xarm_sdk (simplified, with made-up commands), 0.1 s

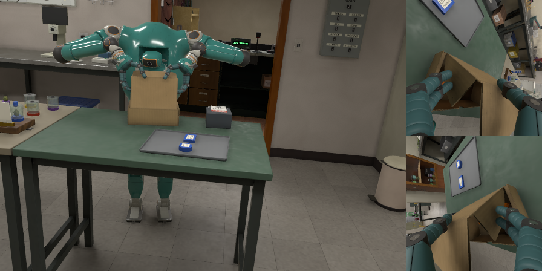R 507 -74 1009, 50 56 -66, -22 -66 -72, 79, tips 0 -49 146, 12 47 147, -12 47 146. L 509 94 1008, 50 -54 -68, 19 -69 70, 81, tips 0 50 145, 12 -47 147, -12 -47 147. Base. Camera 2216 6 1334, -94 14 -32, 12 99 7
right.set_servo_cartesian([507.3, -74.1, 1009.4, -132.9, -12.2, -30.8])
right.set_gripper_position(533)
right.move_thumb(0.0, -49.2, 145.5)
right.move_index(11.5, 46.6, 146.8)
right.move_middle(-11.5, 47.3, 146.3)
left.set_servo_cartesian([508.8, 93.7, 1008.4, 134.2, -13.7, 29.5])
left.set_gripper_position(543)
left.move_thumb(0.0, 50.4, 145.0)
left.move_index(11.5, -47.2, 146.6)
left.move_middle(-11.5, -47.4, 146.6)
base.move(0.0, 0.0, 0.0)

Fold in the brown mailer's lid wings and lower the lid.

right.set_servo_cartesian([490.0, -72.5, 990.7, -131.5, -17.6, -25.2])
right.set_gripper_position(523)
right.move_thumb(0.0, -47.9, 145.7)
right.move_index(11.5, 47.2, 146.8)
right.move_middle(-11.5, 45.4, 146.5)
left.set_servo_cartesian([490.8, 91.6, 988.7, 133.1, -18.7, 23.2])
left.set_gripper_position(511)
left.move_thumb(0.0, 46.4, 146.0)
left.move_index(11.5, -47.8, 146.1)
left.move_middle(-11.5, -44.9, 146.2)
base.move(0.1, 0.1, 0.0)
